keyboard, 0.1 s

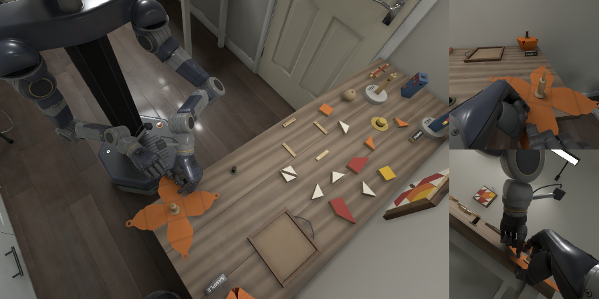R -136 778 299, 62 60 -51, 46 -80 -38, 22, tips 15 21 124, 15 72 125, 6 44 74, -10 40 66, -21 39 60. L -91 789 252, -38 82 -43, -75 1 67, 0, tips 21 -44 80, 18 -47 124, 6 -43 75, -10 -40 66, -22 -38 60. Base. Camera 802, 7 88 47, 100 -8 0

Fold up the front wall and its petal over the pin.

R> d1 r8 s4 x1
